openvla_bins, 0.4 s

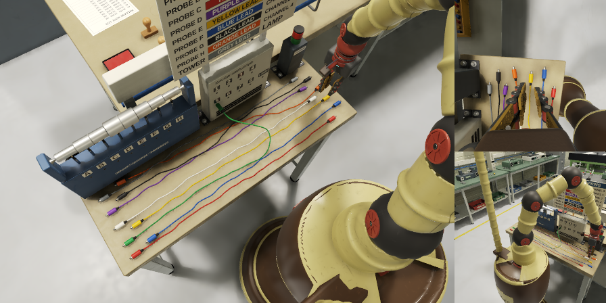R 349 -218 1081, 2 37 93, 67 69 -29, 19. Camera 986, 2 -40 -92

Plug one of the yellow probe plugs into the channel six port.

131 131 142 128 135 143 37
